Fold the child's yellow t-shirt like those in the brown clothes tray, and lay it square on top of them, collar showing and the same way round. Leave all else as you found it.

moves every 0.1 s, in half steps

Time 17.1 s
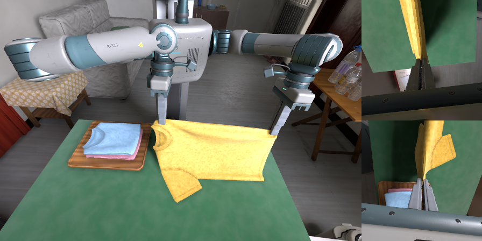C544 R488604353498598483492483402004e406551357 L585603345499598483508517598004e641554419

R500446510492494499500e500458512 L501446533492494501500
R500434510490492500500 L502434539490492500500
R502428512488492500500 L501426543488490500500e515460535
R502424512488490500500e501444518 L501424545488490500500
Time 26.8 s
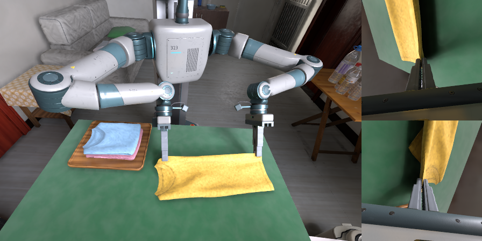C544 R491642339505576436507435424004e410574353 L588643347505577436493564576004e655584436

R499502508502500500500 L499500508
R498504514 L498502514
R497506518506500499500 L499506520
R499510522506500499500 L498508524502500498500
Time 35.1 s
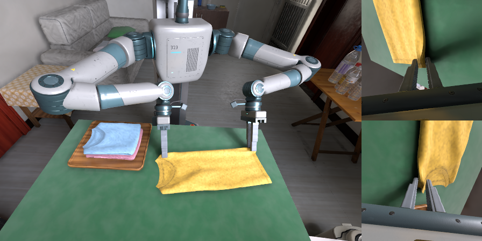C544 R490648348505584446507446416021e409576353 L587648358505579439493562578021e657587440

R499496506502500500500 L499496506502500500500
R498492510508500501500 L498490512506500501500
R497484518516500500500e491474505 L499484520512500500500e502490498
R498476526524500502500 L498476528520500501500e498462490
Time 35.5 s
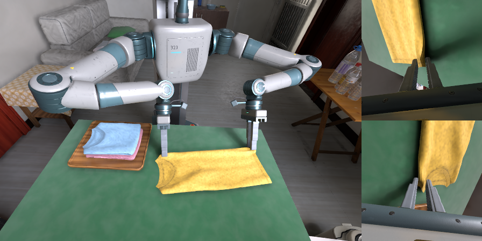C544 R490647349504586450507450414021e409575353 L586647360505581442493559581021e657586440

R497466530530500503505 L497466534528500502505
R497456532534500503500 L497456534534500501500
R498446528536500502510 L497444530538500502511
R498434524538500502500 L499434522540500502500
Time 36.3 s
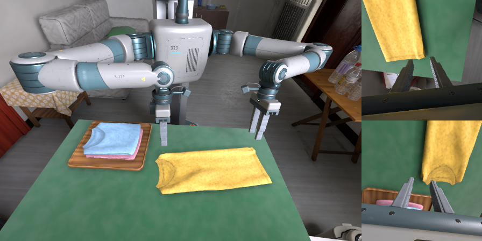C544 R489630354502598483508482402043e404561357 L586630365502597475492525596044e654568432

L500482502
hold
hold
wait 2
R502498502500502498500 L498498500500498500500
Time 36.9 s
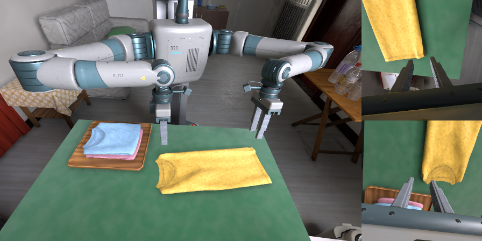C544 R489629354501599485508485402043e404560357 L586629365502597478492522597044e653567431

R503498505500504498500 L496498497500496500500
R507498505500510498500 L493498491502490502500
R509498505500516498500 L490498486502482502500
R516500504500524498500 L485498479504474503500e475490466
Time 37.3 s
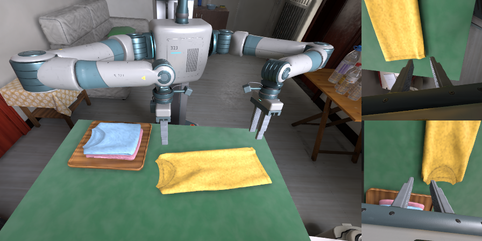C544 R490629355502599485504485401043e405560356 L585629364502598478487522597044e652566430

R521500505503530496503 L480500473506468503503
R527500506503536496500 L475500466506462503500
R531500507503540494500e541494486 L474500461506458503500
R533500507503544494500e543492486 L470500461506454503500
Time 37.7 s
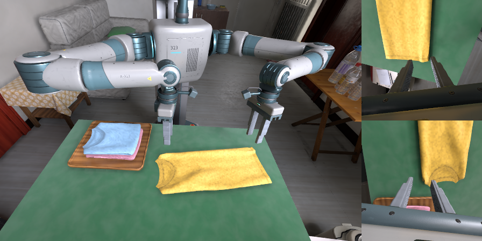C544 R494629355501599486486486402046e409560354 L582629359505598482469518593047e647565423

R536500506503546494500 L468500461505454505500
R538500506503546494500 L466500460505454505500
R540500504503544494503 L466500460505454505503
R540502502501544496500 L464500458508452503500
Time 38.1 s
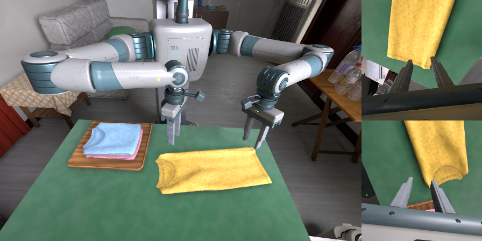C544 R500630356500599487462488408047e416558352 L577630353506599487446514583050e639565414

R540502502501544496500 L464502460508452503500
R542502502503544494500 L462504460508452503500
R544502501503546494500 L462504460505454505500
R544504501503546494500 L460504459505454505500
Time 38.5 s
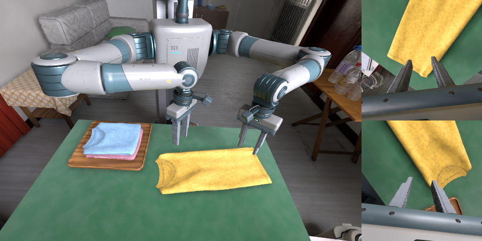C544 R506630356500599488441490420049e423559350 L572630346507600493426509567050e631565407

R546504501503544494500 L460504459505454505500
R546504501503544494500 L457504461506454503500
R547504499503544494503 L457504461506454503503
R547506499501544494500 L455506461506454503500
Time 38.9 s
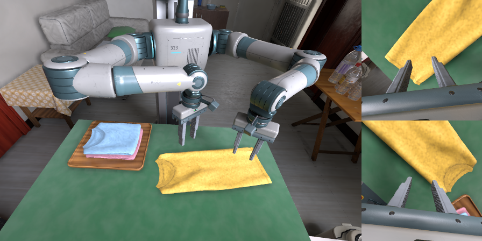C544 R513631356499600490423493436052e430559349 L565631339506600498412506547053e622566400

R549506497501544494500 L455506461505452505500
R549508497501544494500e550504494 L456506459505452505500
R551508498503546494500e552504494 L455506461505452505500
R551508498503546494500e549502495 L455508461507454505500
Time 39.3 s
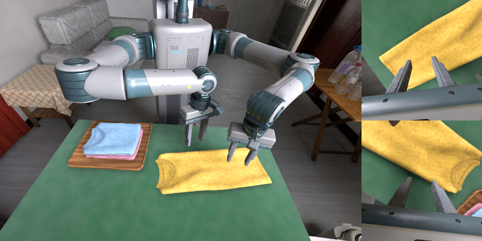C544 R521633355500600491410496457052e437560348 L558632333503600503403502523053e613567394

R551508498503544494503 L454510460506456503503
R551512496501538496500 L454512460504460503500
R553516496501532496500 L452516460502468500500
R554522494500524498500 L453522464502474500500
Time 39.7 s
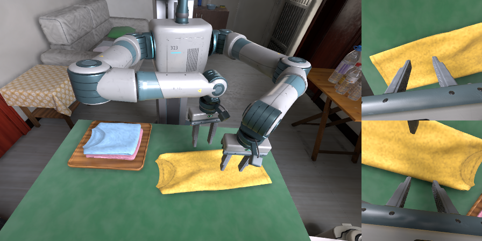C544 R529635354500600492403499477055e445560347 L551634326500600507400500501056e603569389

R552528492500518498500 L455528467500482500500
R546528491500514498500 L460528472500486500500
R538526492500510498500 L465526476498490500500
R527518494498508498500 L474518484498492500500
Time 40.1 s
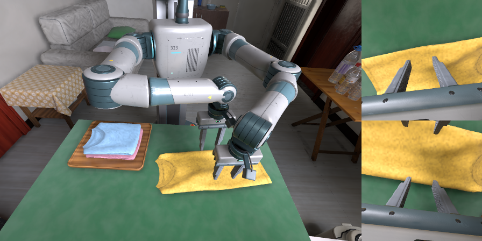C544 R536639353500600493401499486055e452564347 L545639321499600508400500491056e594571386

R519512497 L481512489
L491506495
hold
R502500502500500500500
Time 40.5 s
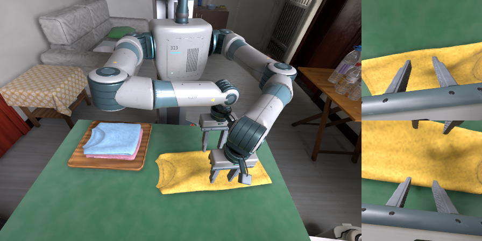C544 R539641352501600492401500488055e454565347 L542641319499600507401500489056e591572385

hold
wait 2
R500502502 L502502502
R500510502502500500500 L502508502
R500518500 L502518502498498500500
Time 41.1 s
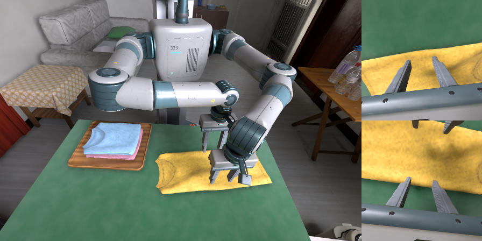C544 R539642352501600493401500488055e455565347 L543642319499600507401500489056e591573385

R502526500504502501500 L500526502496498499500
R502532500504502501500 L500532502
R502534500504502501500 L500532502496500499500
R500528500504500501500 L500528500496500499500
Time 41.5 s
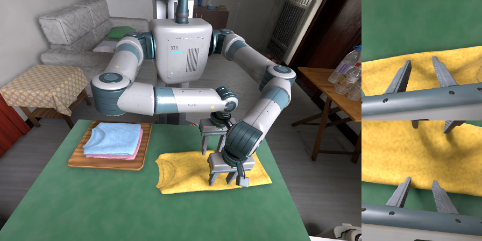C544 R539647352500600495401500489055e455569347 L543647319500600505401500489056e592575385

R500522500 L502522500496500499500
R500514500 L502514500
hold
hold
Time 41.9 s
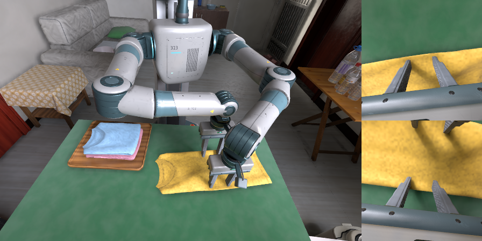C544 R539649352500600496401500489055e455571346 L543649319500600504401500489056e593577385

hold
R500498502
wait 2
R500502502 L499500504
R500504502 L499504504
R500508502 L499508504
R500508502 L500510502
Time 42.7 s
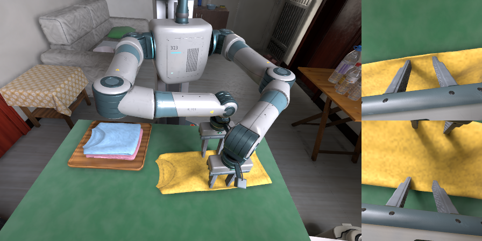C544 R539650352500600496401500489055e455571346 L543650319500600504401500489056e593577386

R500510502 L500510502
R500510502 L500510502
R500510502 L499510504
hold
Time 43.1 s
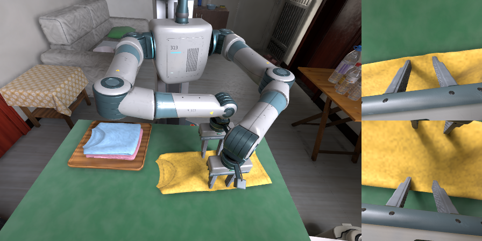C544 R539651352500600496401500489055e455572346 L543651319500600503401500489056e593578385

L500506502
R500506502502500500494 L500506502500500500494
hold
L502508502
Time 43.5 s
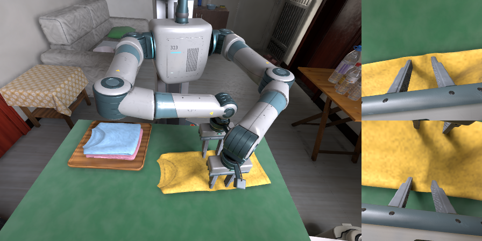C544 R539651352500600497401500489049e455572346 L543651319500600503401500489050e593578385

R500508502
R500508502500500500494 L502506502500500500494
R500506502
R500506502500500500494 L500508502500500500494
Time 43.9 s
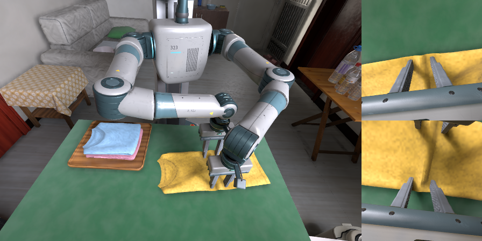C544 R539651352500600497401500489038e455573346 L543651319500600503401500489038e593578385

hold
R500506502500500500495 L500508502500500500494
hold
R500506502500500500493 L502506502500500500494
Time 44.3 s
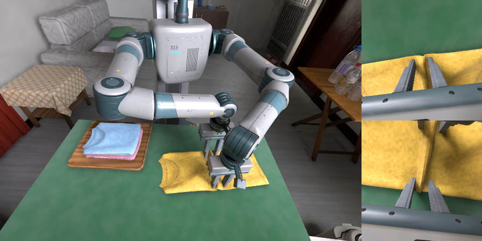C544 R539651352500600496401500488027e455573346 L543651319500600503401500489027e593578385

hold
R500508502500502500495 L502508502500500500494
hold
R500506502500500500493 L500506502500500500494
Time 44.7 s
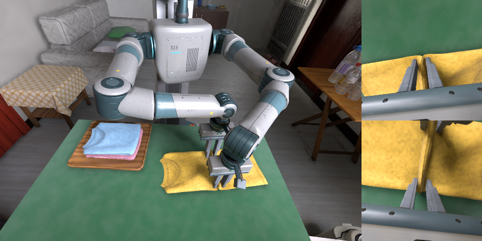C544 R539651352500600496401500489016e455573346 L543651319500600503401500489017e593578385

hold
R500506502500500500494 L500508502500500500494
hold
R498506502500500500496 L502508502500500500496
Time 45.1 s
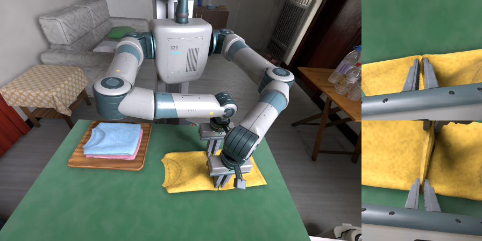C544 R539651352501600496401500489008e455573346 L543651319500600503401500489008e593578385

L502506502
R498506502
hold
L502508502
hold
R498508502
hold
R498506502
hold
hold
hold
R498508502 L502506502
hold
R498506502
L500508502
hold
hold
hold
R498508502
hold
R498506502 L502506502
hold
L502508502
R498508502
hold
R498506502
hold
hold
hold
R498508502
hold
R498506502 L502506502
hold
L502508502
R498508502
hold
R498506502
hold
hold
hold
R498508502
hold
R498506502
hold
hold
R498508502
hold
R498506502
L500506502
hold
L502508502
R498508502
hold
R498506502
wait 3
L500506502
R498502502 L500502502
R498500502 L500500502
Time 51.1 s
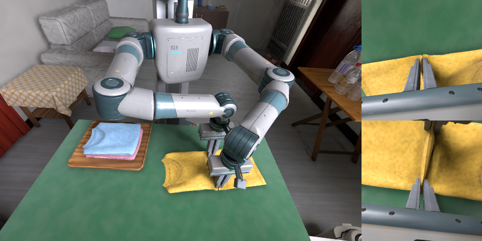C544 R539651352501600496401500489008e455573346 L543651319500600503401500489008e593578385

R498496502 L502498502
R500492502 L502492502
R500488502 L502488502
R500484502 L499484504
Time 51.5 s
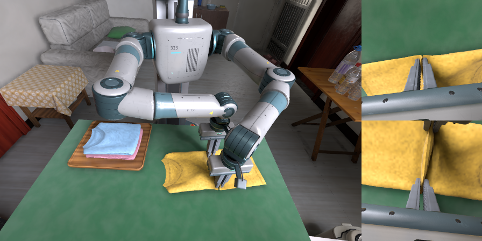C544 R539650351501600496401500489008e455572346 L543650319500600504401500489007e593578386

R499484504 L499484504
hold
R500492502 L500492502
hold
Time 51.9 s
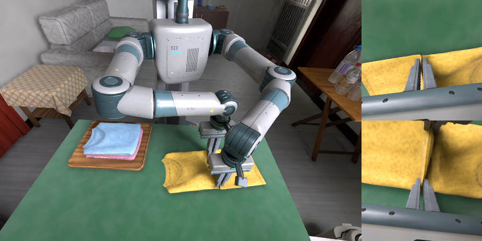C544 R539649352500600496401500489008e455571346 L543648319500600504401500489007e593577386

hold
hold
R500494502500500500497 L500492502500500500497
R500488502500500500497 L500488502
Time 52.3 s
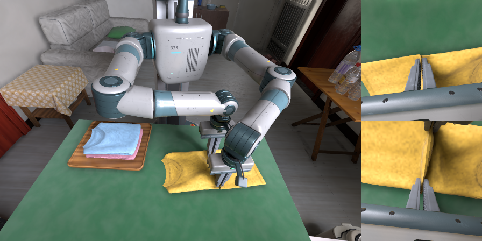C544 R539648352500600496401500489008e455571346 L543648319500600504401500489006e593576386

R500482502500500500497 L500482502
R500476502 L500478502
R500472502 L500472502500500500497
R499470504 L502468502
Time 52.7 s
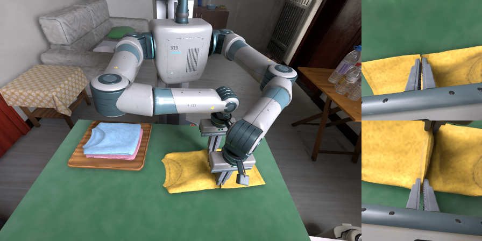C544 R539645351500600496401500489008e455569346 L543645319500600504401500489005e593575386

R499468504 L502466502
R500468502 L502468502
R502470502 L500470502
R502472502 L500474502
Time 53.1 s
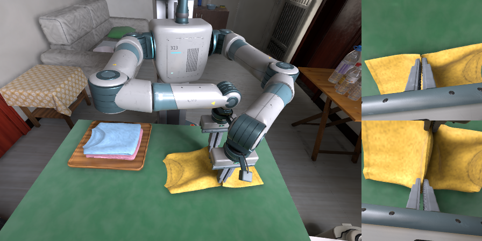C544 R539640352500600496401500489008e454567347 L543640319500600504401500489005e593572386

L500480502
R500488502
hold
hold
hold
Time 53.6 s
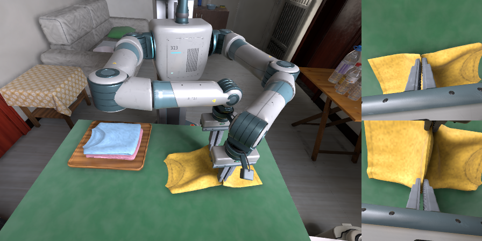C544 R539638352500600497401500489008e454566347 L543638319500600504401500489005e593571386

hold
R500494502 L499492504
R500484502e502484500 L499484504e496488499
R500470502e502470500 L500470502e496476499
R500456502e504456501 L500456502e496460499
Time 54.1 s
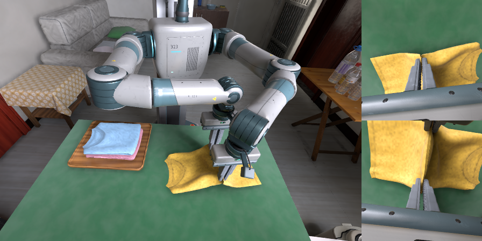C544 R539636351500600497401500489008e454563347 L543636319500600504401500489005e593569386

R501444504e504450501 L500444502e496452499
R501434504e502444500 L500434502e496444499
R500430502e502442500 L500430502e496442499
R500430502e502440500 L502430502e496440499
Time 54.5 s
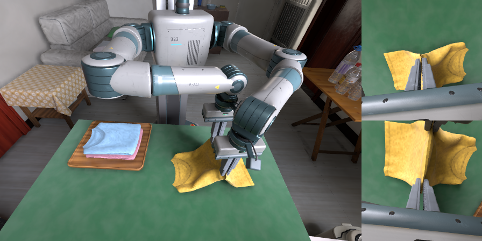C544 R539626352500600496401500489008e454555347 L543626319500600504401500489005e593560386

R500436502e502442500 L502434502e496442499
R500442502e502446500 L502440502e496446499
R500446502e502450500 L500444502e496448499
R500446502e502452500 L500446502e494450497
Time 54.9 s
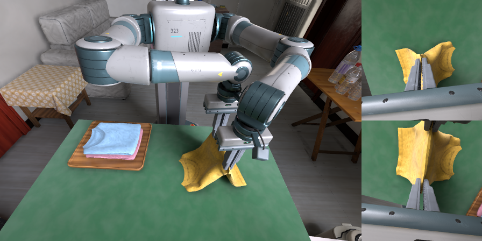C544 R539617352500600496401500489008e454545347 L543617319500600504401500489005e593551386

R500442502e502450500 L500444502e494448497
R500442502e502448500 L499444504e496450497
R500440502e502446500 L499440504e496446499
R499444504e502448500 L499442504e496450499
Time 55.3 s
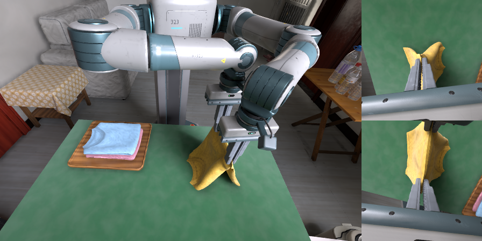C544 R539608351500600497401500489008e454537347 L543608319500600504401500489005e593543386

R499448504e502452500 L500446502e494452499
R499450504e502456500 L500450502e494456497
R500448502e502454498 L500448502e494454497
R502442502e504448499 L500442502e494448497
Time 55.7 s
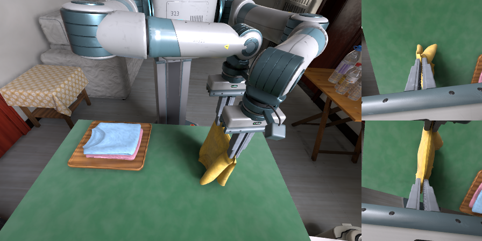C544 R539600352500600497401500489008e454529347 L543600319500600504401500489005e593535386

R502440502e504444501 L500438502e496444499
R502442502e504446501 L499442504e496446499
R500446502e502450500 L499446504e496450499
R500444502e502452500 L502446502e496450499
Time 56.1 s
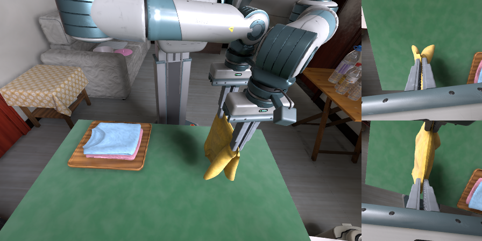C544 R539592352500600496401500489008e454520347 L543592319500600504401500489005e593526386

R500446502e502454500 L502446502e496454497
R499450504e502454498 L502450502e494454497
R499460504e502460498 L500458502e494460499
R499472504e502474498 L500472502e492472499
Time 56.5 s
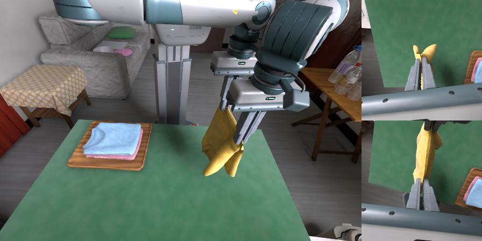C544 R539584352500600497401500489008e454512347 L543584319500600504401500489005e593518386

Re500484500
R500494502
hold
hold
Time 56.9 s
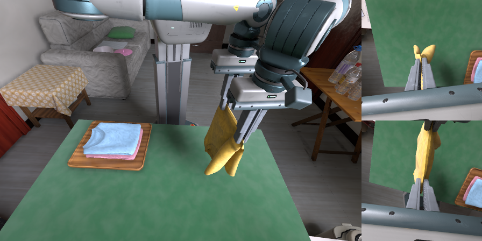C544 R539584351500600497401500489008e454510347 L543584319500600504401500489005e593516386

L499494504
hold
hold
hold
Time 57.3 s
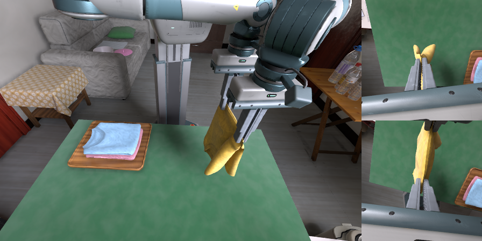C544 R539584352500600496401500489008e454510347 L543583319500600504401500489005e593516386

hold
hold
hold
hold
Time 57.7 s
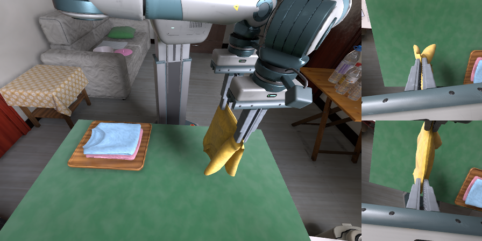C544 R539584352500600497401500489008e454510347 L543583319500600504401500489005e593516386

hold
hold
hold
hold
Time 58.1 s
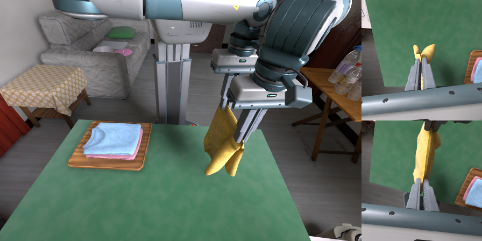C544 R539583352500600496401500489008e454510347 L543583319500600504401500489005e593516386

hold
hold
B500500498
B500500490
B500500477
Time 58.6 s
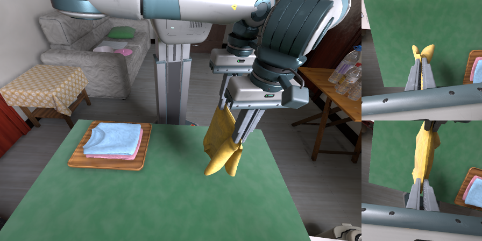C544 R537583351500600496400500490008e453510347 L540583318499600504400500490005e592516385

B500500464
B500500452
R496498501500500500497 B500500442
B500500433
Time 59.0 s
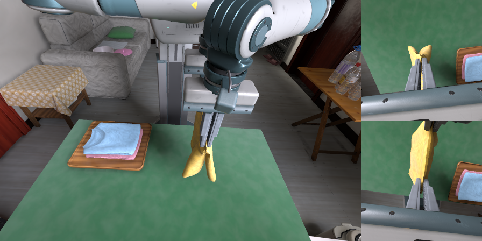C544 R517584347500600496400500505008e436510354 L515583314500600504400500505005e578516374

B500500426
L499498504498500500500 B500500421
B500500419
B500500420
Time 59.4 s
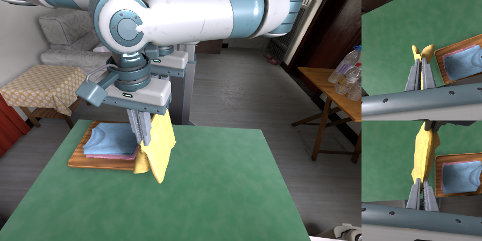C544 R484584347499600497404500527008e408510372 L476583315501600503404500527005e552516359

R501496504500502500500 B500500422
B500500426
B500500433
B500500442
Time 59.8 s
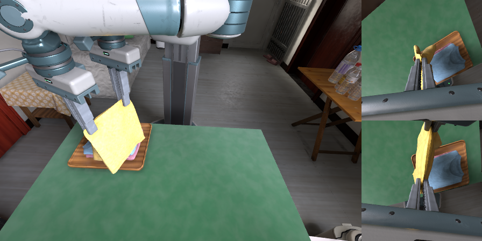C544 R456583353498600497411500546007e386510394 L441583324502600503411500546005e523516351

B500500453
B500500464
B500500477
B500500490
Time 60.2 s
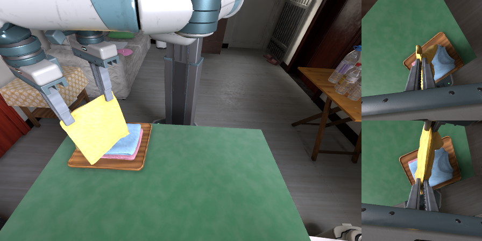C544 R444583358498600497416500554007e376510407 L426583330502600502416501554005e508516349

hold
hold
hold
hold
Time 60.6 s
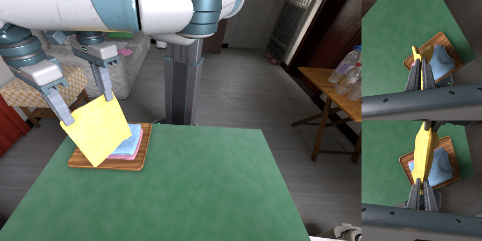C544 R444583357498600497416500554007e376510407 L426583330502600503416500554005e508516349

hold
hold
hold
hold
